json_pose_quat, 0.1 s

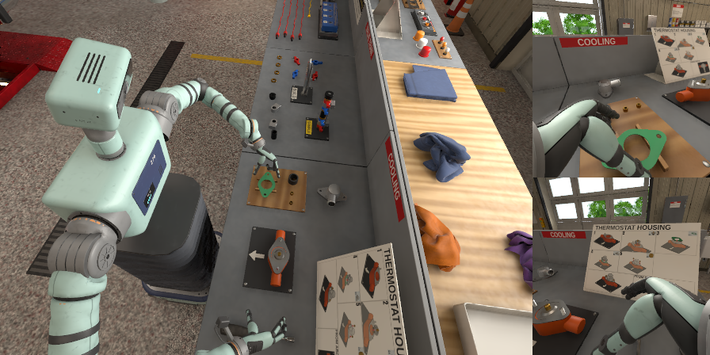R 470 -293 955, 7 70 -71, 100 -10 0, 81, tips 13 -10 103, 18 89 104, 3 90 105. L 414 232 880, -1 -66 -75, -100 1 0, 61, tips 13 11 103, 13 -89 104, 5 -37 62. Base. Camera 449 -365 1758, -4 55 -83, 99 12 4
{"right": {"position": [0.470, -0.293, 0.955], "rotation": [0.257, -0.684, -0.621, -0.284], "gripper": 0.081, "thumb": [0.013, -0.010, 0.103], "index": [0.018, 0.089, 0.104], "middle": [0.003, 0.090, 0.105]}, "left": {"position": [0.414, 0.232, 0.880], "rotation": [0.251, 0.658, -0.665, 0.249], "gripper": 0.061, "thumb": [0.013, 0.011, 0.103], "index": [0.013, -0.089, 0.104], "middle": [0.005, -0.037, 0.062]}, "base": [0.000, 0.000, 0.000]}

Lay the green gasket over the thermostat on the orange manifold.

{"right": {"position": [0.470, -0.293, 0.956]}, "left": {"position": [0.413, 0.230, 0.876], "rotation": [0.248, 0.656, -0.669, 0.246], "thumb": [0.013, 0.010, 0.103], "index": [0.013, -0.089, 0.103]}}
